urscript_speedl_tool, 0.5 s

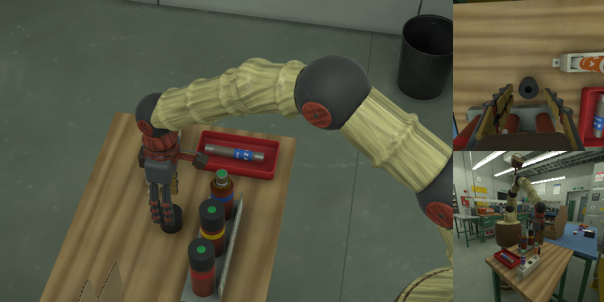R -137 1316 945, 1 100 -1, 20 1 98, 68. Base. Camera 1399, -1 77 64, 100 1 0

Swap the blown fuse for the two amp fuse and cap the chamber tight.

speedl(in_tool([0.000, 0.002, 0.056, -0.01, 0.01, 0.00]), a=5)
rq_move(131)
set_base([0.000, 0.000, 0.000])
